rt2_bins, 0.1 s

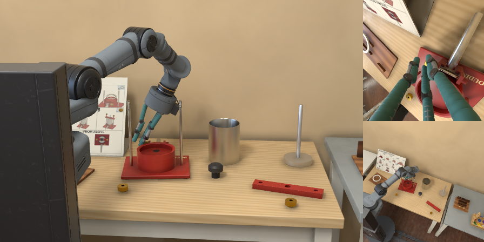R 631 -131 81, -4 46 -89, 90 -37 -23, 20. Base. Camera -1084 -455 723, 95 10 -31, 10 -100 -1

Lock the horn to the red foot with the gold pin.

0 128 128 128 128 127 128 229 128 128 128
